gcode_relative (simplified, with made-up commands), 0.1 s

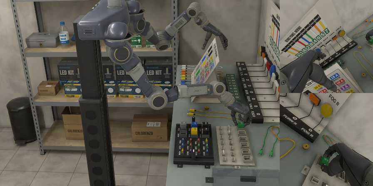R 635 -29 38, 5 0 -100, 100 1 5, 25, tips 15 27 124, 23 67 125, 6 67 125, -10 40 61, -21 40 55. L 510 302 322, 0 0 -100, -100 0 0, 96, tips 15 12 123, 21 -106 124, 4 -106 125, -13 -107 122, -28 -104 102. Base. Camera 406 -1758 1035, -14 89 -43, 99 13 -5

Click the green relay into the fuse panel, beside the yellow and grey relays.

T1 G91 G1 X0.0 Y0.0 Z0.0 A0.0 B0.0 C0.0 S10.7
T1 M100 (ring) 0.0 0.0 -1.1
T1 M100 (little) -0.5 -0.2 -1.4
